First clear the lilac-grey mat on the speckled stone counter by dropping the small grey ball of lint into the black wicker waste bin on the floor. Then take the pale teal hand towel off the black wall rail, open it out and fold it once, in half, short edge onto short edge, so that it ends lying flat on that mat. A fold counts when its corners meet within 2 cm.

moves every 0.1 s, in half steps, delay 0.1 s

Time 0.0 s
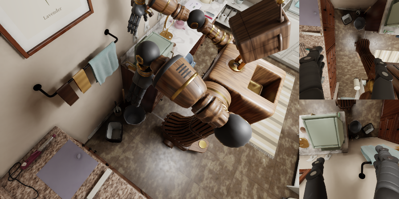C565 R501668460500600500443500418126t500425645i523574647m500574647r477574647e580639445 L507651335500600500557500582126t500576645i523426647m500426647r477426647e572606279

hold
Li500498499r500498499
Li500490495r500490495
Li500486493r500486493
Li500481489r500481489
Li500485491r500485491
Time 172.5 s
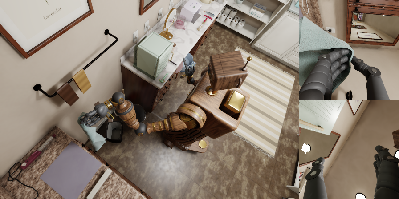C565 R613764468459410518528469409126t500425645i523574647m500574647r477574647e715817423 L430711311425500434500400500004t500512645i523490646m500489647r477491647e512781320

L477510462502504500500
L479508462
L481504462500502500500
L481504462
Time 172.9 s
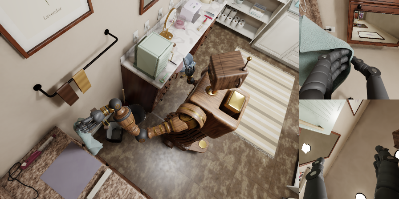C565 R613764468459410518528469409126t500425645i523574647m500574647r477574647e715817423 L424713303423500436500400500004t500512645i523490646m500489647r477491647e513779309

L481504460
L481504460
L481502460500502500500
L483500460
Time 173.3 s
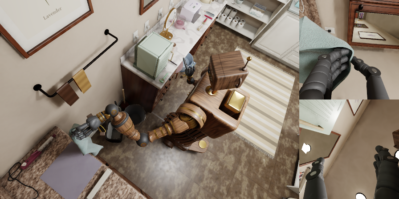C565 R613764468459410518528469409126t500425645i523574647m500574647r477574647e715817423 L420714294423500436500400500004t500512645i523491646m500489647r477491647e515776301

L483500458
L483502460
L483502464
L487500468
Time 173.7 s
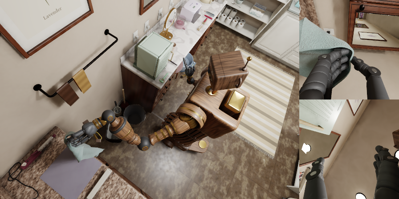C565 R613764468459410518528469409126t500425645i523574647m500574647r477574647e715817423 L416715285423500437500400500004t500512645i523491646m500489647r477491647e517773294

L492500480
hold
hold
hold
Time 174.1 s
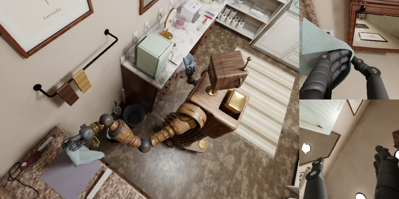C565 R613764468459410518528469409126t500425645i523574647m500574647r477574647e715817423 L414715281423500437500400500004t500512645i523490646m500489647r477491647e518771291

hold
hold
hold
hold
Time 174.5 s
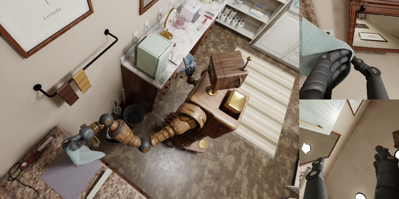C565 R613764468459410518528469409126t500425645i523574647m500574647r477574647e715817423 L414715281423500437500400500004t500512645i523490646m500489647r477491647e518771291

hold
hold
hold
hold
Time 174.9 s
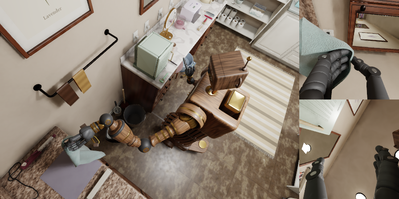C565 R613764468459410518528469409126t500425645i523574647m500574647r477574647e715817423 L414715281423500437500400500004t500512645i523490646m500489647r477491647e518771291

hold
hold
hold
hold
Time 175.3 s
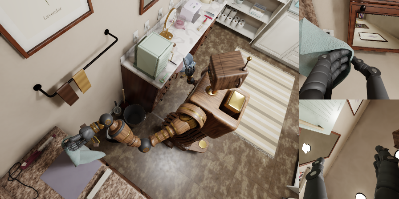C565 R613764468459410518528469409126t500425645i523574647m500574647r477574647e715817423 L414715281423500437500400500004t500512645i523490646m500489647r477491647e518771291

hold
hold
hold
hold
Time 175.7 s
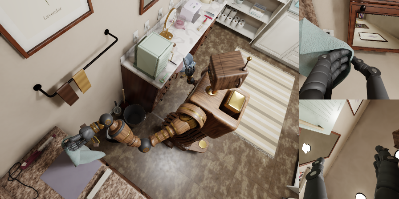C565 R613764468459410518528469409126t500425645i523574647m500574647r477574647e715817423 L414715281423500437500400500004t500512645i523490646m500489647r477491647e518771291

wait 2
L500498498
L492500492
L484502486
L480502482500498500500
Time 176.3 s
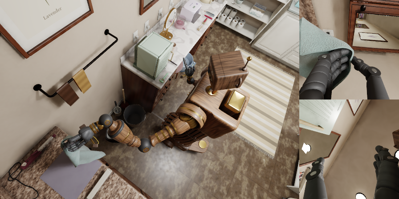C565 R613764468459410518528469409126t500425645i523574647m500574647r477574647e715817423 L413715280423500437500400500004t500512645i523490646m500489647r477491647e518771291

L478502480
L478502480
L478502480
L478502478500498500500
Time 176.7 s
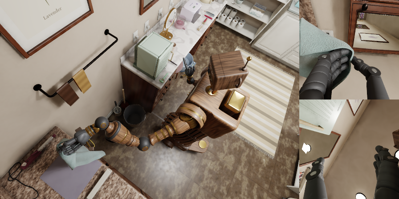C565 R613764468459410518528469409126t500425645i523574647m500574647r477574647e715817423 L408716275423500436500400500004t500512645i523490646m500489647r477491647e516770294

L478502478
L478502482500498500500
L478502480
L478502480
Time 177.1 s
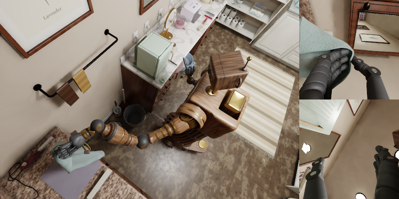C565 R613764468459410518528469409126t500425645i523574647m500574647r477574647e715817423 L403717271424501435500400500004t500512645i523490646m500489647r477491647e514769297

L478502480500498502500
L480502480
L482502482
L490500490
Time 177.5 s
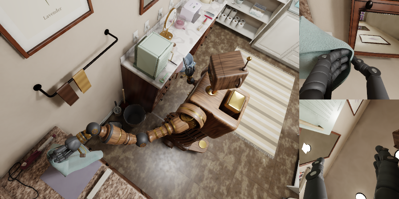C565 R613764468459410518528469409126t500425645i523574647m500574647r477574647e715817423 L398717266425500434500400500004t500512645i523490646m500489647r477491647e512767300

hold
L500498500
hold
hold
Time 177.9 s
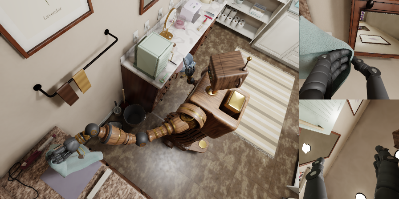C565 R613764468459410518528469409126t500425645i523574647m500574647r477574647e715817423 L397718265425500434501400500004t500512645i523490646m500489647r477491647e512766301

hold
hold
hold
hold
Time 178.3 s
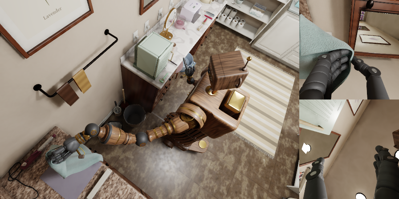C565 R613764468459410518528469409126t500425645i523574647m500574647r477574647e715817423 L397718265425500434501400500004t500512645i523490646m500489647r477491647e512766301

hold
hold
hold
hold
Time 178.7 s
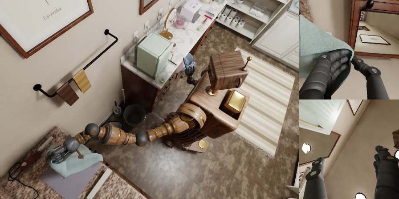C565 R613764468459410518528469409126t500425645i523574647m500574647r477574647e715817423 L397718265425500434501400500004t500512645i523490646m500489647r477491647e512766301

hold
hold
hold
hold
hold
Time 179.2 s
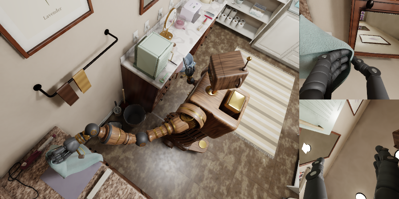C565 R613764468459410518528469409126t500425645i523574647m500574647r477574647e715817423 L397718265425500434501400500004t500512645i523491646m500489647r477491647e512766301

hold
hold
hold
hold
hold
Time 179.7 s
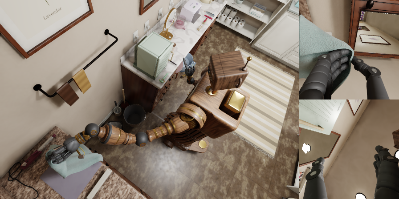C565 R613764468459410518528469409126t500425645i523574647m500574647r477574647e715817423 L397718265425500434501400500004t500512645i523491646m500489647r477491647e512766301

hold
hold
R500504500 L502504500
R500516500e500516500 L502514500e500516502
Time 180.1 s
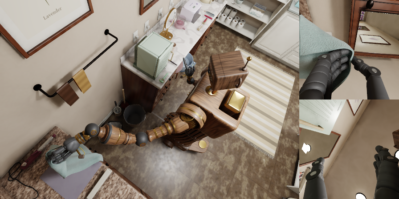C565 R613765468459410518528469409126t500425645i523574647m500574647r477574647e715817423 L397718265425500434501400500004t500512645i523491646m500489647r477491647e512766301

R502530500e502532502 L500528498e498530504
R500542500e500542500 L500542500e500542502
R500550500e496544494 L500550500e502546496
R500550500e498544496 L500550500e502546498
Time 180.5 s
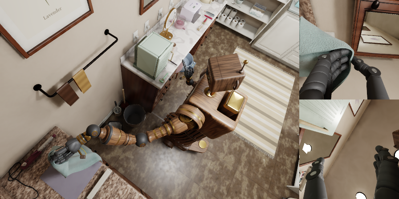C565 R613772468459410518528469409126t500425645i523574647m500574647r477574647e715823422 L397725266425500434500400500004t500512645i523491646m500490647r477491647e512772300

R502542498e500542500 L502544498e500542500
R502542500e500542500 L502542500e500542500
R500542500e500542500 L502540500e500540502
R500540500e500542500 L500540500e498540502
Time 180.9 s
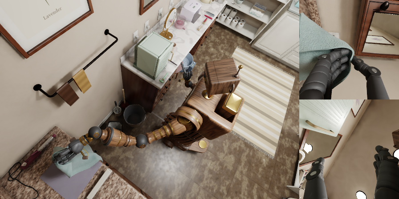C565 R613783468459410518528469409126t500425645i523574647m500574647r477574647e715832422 L397736265425500434500400500004t500512645i523491646m500490647r477491647e512782300

R500540500e500542500 L500540500e498540502
R500540500e500542500 L500540500e500540502
R500538500e500540502 L502538500e498540502
R502534500e502540504 L502532500e498538504
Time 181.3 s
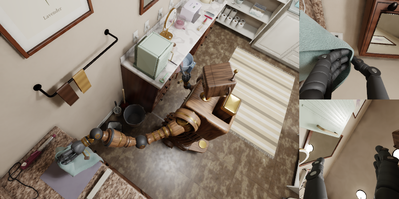C565 R613792468459410518528469409126t500425645i523574647m500574647r477574647e715841422 L397745265425500434500400500004t500512645i523490646m500490647r477491647e512791300

R502524500e504536506 L502522500e496530506
hold
L500500500
hold
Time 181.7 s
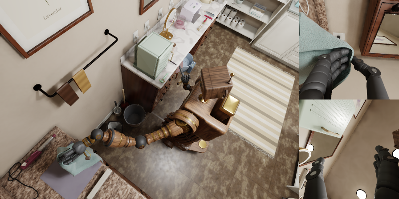C565 R613795468460410518528469409126t500425645i523574647m500574647r477574647e715848423 L397748265425500434500400500004t500512645i523491646m500490647r477491647e512797301

R500502500
hold
hold
hold
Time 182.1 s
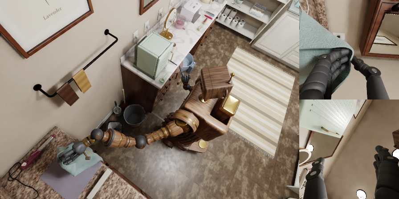C565 R613796468459410518528469409126t500425645i523574647m500574647r477574647e715848423 L397749265425500434500400500004t500512645i523491646m500490647r477491647e512797301

hold
hold
hold
hold
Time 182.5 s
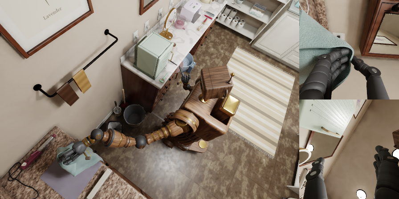C565 R613796468459410518528469409126t500425645i523574647m500574647r477574647e715848423 L397749265425500434501400500004t500512645i523490646m500490647r477491647e512797301

hold
hold
hold
hold
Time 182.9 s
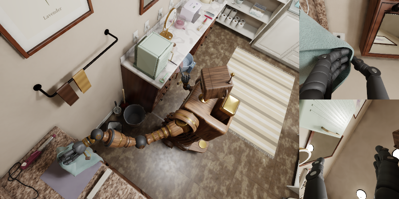C565 R613796468459410518528469409126t500425645i523574647m500574647r477574647e715848423 L397749265425500434501400500004t500512645i523490646m500490647r477491647e512797301

hold
hold
hold
hold
hold
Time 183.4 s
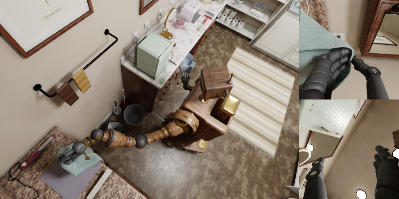C565 R613796468459410518528469409126t500425645i523574647m500574647r477574647e715848423 L397749265425500434501400500004t500512645i523490646m500490647r477491647e512797301

hold
hold
hold
hold
hold
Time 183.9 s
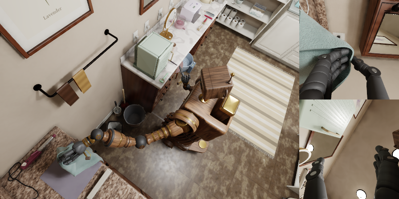C565 R613796468459410518528469409126t500425645i523574647m500574647r477574647e715848423 L397749265425500434501400500004t500512645i523491646m500490647r477491647e512797301

hold
L506512502500494498500
L510526506500490496500
L510534510502488496500
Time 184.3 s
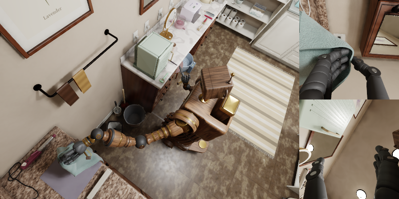C565 R613796468459410518528469409126t500425645i523574647m500574647r477574647e715848423 L398751266427501432500400500004t500512645i523490646m500490647r477491647e512797301

L510536510502486498500
L512536510502486500500
L512538508502486500500
L512538508502484498500
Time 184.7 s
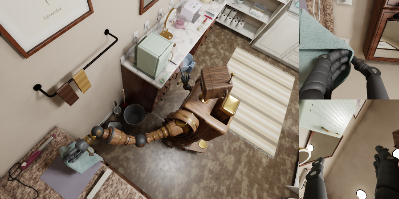C565 R613796468459410518528469409126t500425645i523574647m500574647r477574647e715848423 L400759268434503425498400498004t500512645i523491646m500490647r477491647e512801303

L512536510504484498500
L512536510504486498500
L512536508502486498500
L512538508502486498500
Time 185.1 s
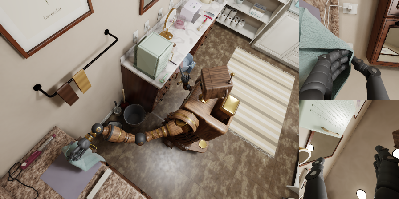C565 R613796468459410518528469409126t500425645i523574647m500574647r477574647e715848423 L403767270442505418497400496004t500512645i523491646m500490647r477491647e511804307

L512538510502486498500
L510538506502486498500
L508538504504488496500
L508538502504488496500
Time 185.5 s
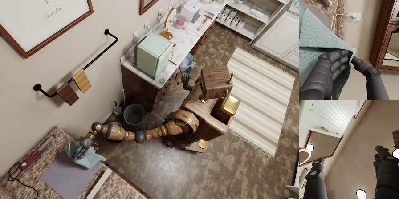C565 R613796468459410518528469409126t500425645i523574647m500574647r477574647e715848423 L405776271451507413496400494004t500512645i523491646m500490647r477491647e511807311

L506538500504490498500
L502540498506492498500
L500540494506492496500
L500538492506494496500
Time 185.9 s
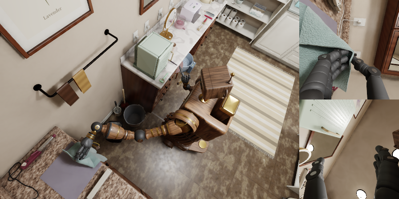C565 R613796468459410518528469409126t500425645i523574647m500574647r477574647e715848423 L406785271458512410495401490004t500512645i523491646m500490647r477491647e511808314

L500536492506494498500
L500536490506494498500
L498530492504496498500
L498518496
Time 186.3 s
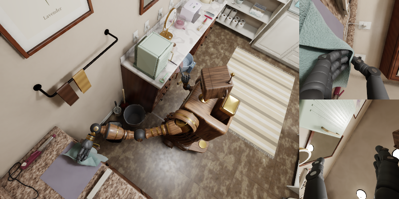C565 R613796468459410518528469409126t500425645i523574647m500574647r477574647e715848423 L406793269462516409493401485004t500512645i523491646m500490647r477491647e510808316

L500506500502500500500
hold
hold
L500498498
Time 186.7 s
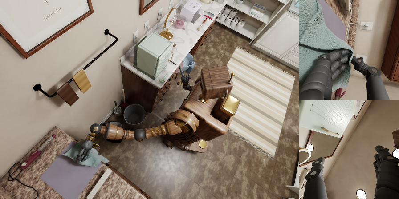C565 R613796468459410518528469409126t500425645i523574647m500574647r477574647e715848423 L406794269462517409493401484004t500512645i523491646m500490647r477491647e510808316

hold
hold
hold
hold
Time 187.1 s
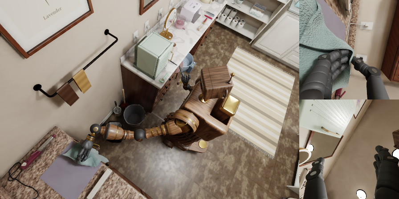C565 R613796468459410518528469409126t500425645i523574647m500574647r477574647e715848423 L406794269462517409493401484004t500512645i523491646m500490647r477491647e510808316

hold
hold
hold
hold
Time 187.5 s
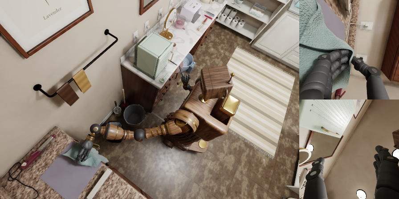C565 R613796468459410518528469409126t500425645i523574647m500574647r477574647e715848423 L406794269462517409493401484004t500512645i523491646m500490647r477491647e510808316

hold
hold
hold
hold
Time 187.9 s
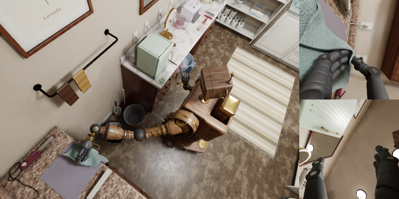C565 R613796468459410518528469409126t500425645i523574647m500574647r477574647e715848423 L406794269462517409493401484004t500512645i523491646m500490647r477491647e510808316

hold
hold
hold
hold
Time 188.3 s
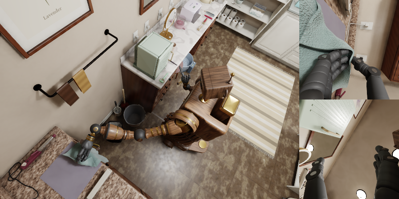C565 R613796468459410518528469409126t500425645i523574647m500574647r477574647e715848423 L406794269462517409493401484004t500512645i523491646m500490647r477491647e510808316

hold
L496502490500502500500
L490506480500506500500
L486508474500508500500
L485508472500510500500
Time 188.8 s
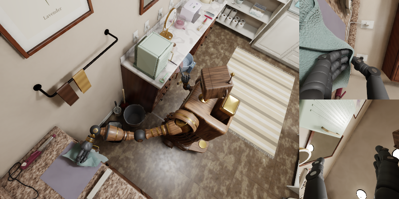C565 R613796468459410518528469409126t500425645i523574647m500574647r477574647e715848423 L405795266460517410493402484004t500512645i523491646m500490647r477491647e511807314

L485508472500510500500
L484508474500512500500
L485506472500512500500
L485506472500512500500
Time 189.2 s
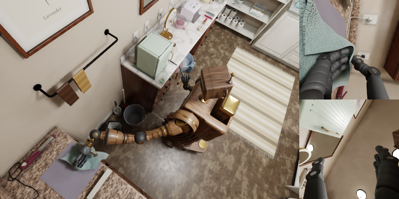C565 R613796468459410518528469409126t500425645i523574647m500574647r477574647e715848423 L401797260453517414491402485004t500512645i523491646m500490647r477491647e512807310

L487506472500512500500
L487506472500512500500
L485504472500514500500
L483504472500514500500
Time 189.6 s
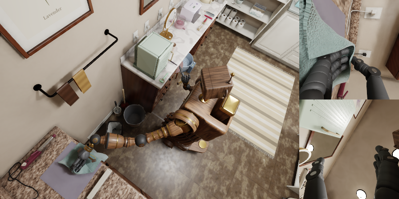C565 R613796468459410518528469409126t500425645i523574647m500574647r477574647e715848423 L397799254445517418490402486004t500512645i523491646m500490647r477491647e513807305

L483504472500514500500
L485502472500514500500
L484502474500514500500
L486502476500512500500
